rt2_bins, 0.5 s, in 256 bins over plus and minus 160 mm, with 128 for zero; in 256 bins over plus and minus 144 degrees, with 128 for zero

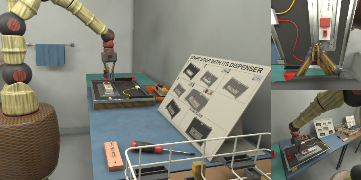R 491 247 34, 5 0 -100, -100 -8 -5, 7. Camera 431 -1037 301, 17 95 -25, 99 -17 2

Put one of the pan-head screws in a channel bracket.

0 128 128 123 128 128 128 255
